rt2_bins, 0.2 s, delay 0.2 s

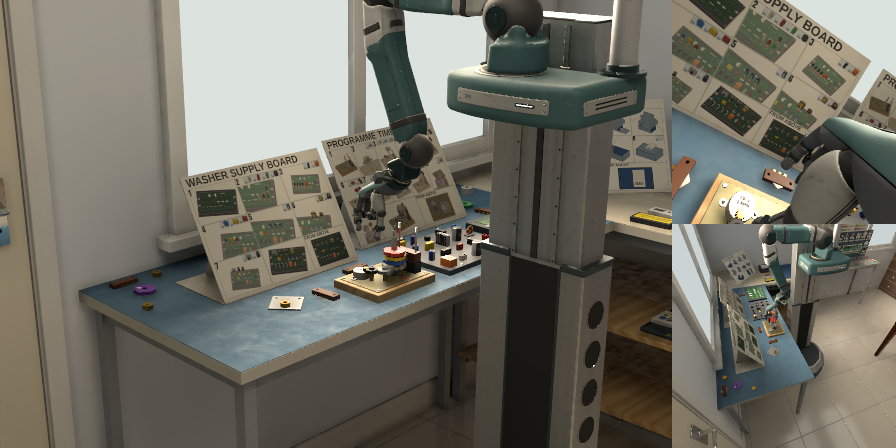R 88 -357 920, 16 -3 -99, -20 -98 0, 38, tips 15 10 124, 15 83 125, 6 44 74. Base. Camera 1635 1150 1625, -66 -69 -31, -72 69 -1

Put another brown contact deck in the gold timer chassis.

0 151 123 114 129 129 141 154 128 128 128 128 128 128 128 128 128 128 128 128
